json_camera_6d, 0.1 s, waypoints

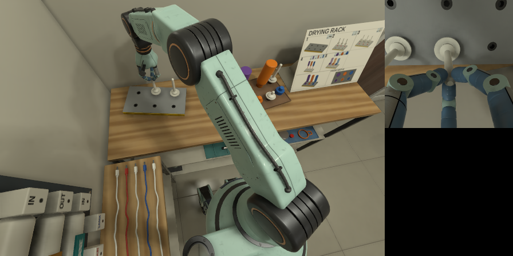R -195 -243 745, -4 42 91, -85 -49 19, 6, tips 0 -10 145, 10 6 146, -9 5 146. Base. Head -14 64. Camera 1507, 0 -44 -90
{"arm": {"position": [-0.195, -0.243, 0.745], "rotation": [-0.528, 0.761, -0.377, -0.849, -0.492, 0.195], "gripper": 0.006, "thumb": [0.000, -0.010, 0.145], "index": [0.010, 0.006, 0.146], "middle": [-0.009, 0.005, 0.146]}, "base": [0.000, 0.000, 0.000], "head": [-0.251, 1.119]}

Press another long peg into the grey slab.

{"arm": {"position": [-0.195, -0.240, 0.753], "rotation": [-0.528, 0.761, -0.377, -0.849, -0.492, 0.195], "gripper": 0.028, "thumb": [0.000, 0.015, 0.129], "index": [-0.022, -0.012, 0.118], "middle": [0.023, -0.014, 0.117]}, "base": [0.000, 0.000, 0.000], "head": [-0.249, 1.109]}
